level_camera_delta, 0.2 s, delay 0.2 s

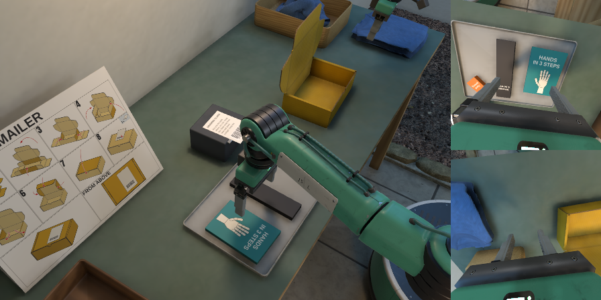R 476 696 1144, -12 99 6, -50 -1 -87, 50. L 77 743 549, -1 100 1, -60 0 -80, 108. Base. Camera 838, 1 74 67, 100 -1 0

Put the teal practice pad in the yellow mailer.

R500500500 L474538454499501499500 B500500500
